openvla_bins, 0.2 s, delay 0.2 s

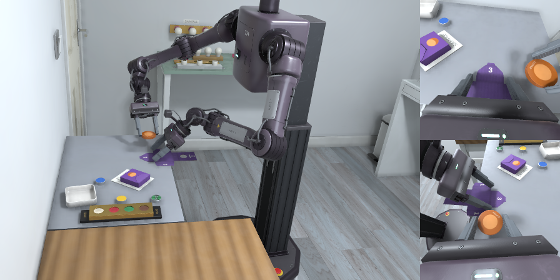R -242 -30 1658, 20 94 -27, -93 10 -36, 56. L -208 47 1594, -75 64 15, -21 -44 87, 76. Base. Camera 778, 8 -90 -44

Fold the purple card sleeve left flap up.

144 139 111 131 113 121 123 152 129 134 128 128 128 255 128 128 128
